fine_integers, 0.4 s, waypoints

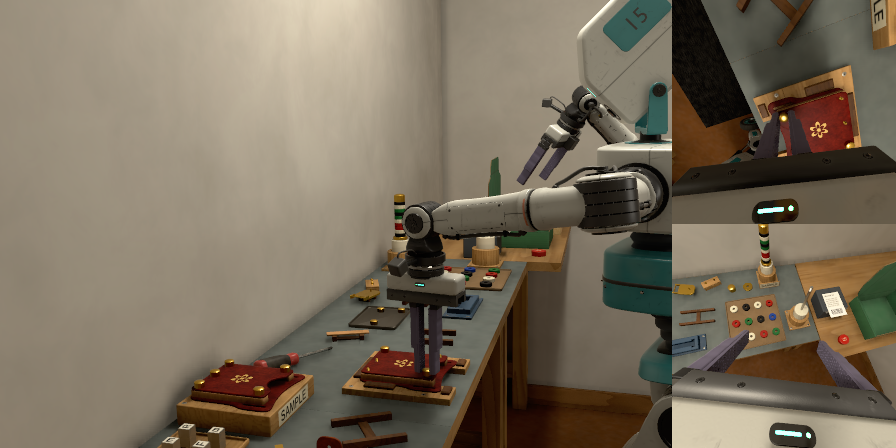R 462 -330 1132, 57 -3 -82, -6 -100 0, 128. L 286 558 890, 0 0 -100, 99 13 0, 16. Base. Camera -331 1575 1338, 61 -77 -16, -79 -62 -4
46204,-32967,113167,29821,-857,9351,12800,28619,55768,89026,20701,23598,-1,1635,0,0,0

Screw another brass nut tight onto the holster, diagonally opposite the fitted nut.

46237,-32940,113155,29820,-857,9346,12800,28633,55779,88942,28831,12421,-13,667,1,0,0
